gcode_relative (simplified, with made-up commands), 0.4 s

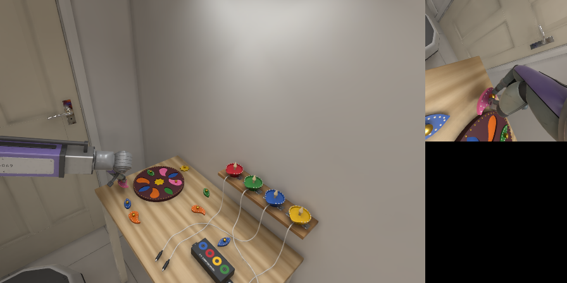R 572 -57 62, 35 11 -93, -30 95 0, 0, tips 15 34 121, 17 58 121, 7 32 76, -8 29 69, -16 31 60. Base. Camera 293 -934 825, 59 61 -53, 75 -66 8

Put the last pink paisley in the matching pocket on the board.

G91 G1 X92.7 Y-2.8 Z1.9 A0.2 B-0.2 C-9.8 S0.0
M100 (thumb) 1.1 6.1 -2.2
M100 (index) 0.9 -6.2 -1.9
M100 (middle) 0.0 0.1 -3.9
M100 (ring) 0.1 0.0 -2.9
M100 (little) -0.4 0.0 -2.5
